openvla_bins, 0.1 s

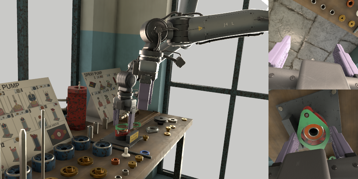R -51 160 1185, -8 98 16, -85 -15 50, 69. L 31 38 772, -12 99 12, 15 -10 98, 94. Base. Camera 452, 7 -98 -18

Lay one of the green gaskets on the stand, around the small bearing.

128 131 129 128 128 128 173 128 128 128 128 128 128 255 128 128 128
